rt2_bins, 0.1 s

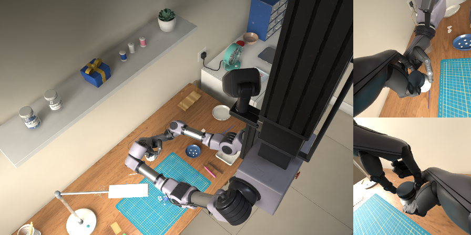R 625 37 96, -14 80 -59, 99 17 0, 47, tips 15 14 124, 23 76 126, 5 76 125, -12 43 56, -28 40 51. L 626 41 132, 0 0 -100, -51 86 0, 28, tips 15 -16 125, 23 -74 126, 5 -43 74, -11 -40 66, -27 -37 59. Base. Camera -100 668 1719, 37 -46 -81, -81 -58 -5

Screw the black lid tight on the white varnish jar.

0 125 127 129 128 128 133 169 128 128 128 128 128 128 128 128 128 128 128 128 128 128 128 124 127 128 128 128 116 227 130 114 124 127 141 122 128 129 127 128 128 126 128 127 127 128 128 128
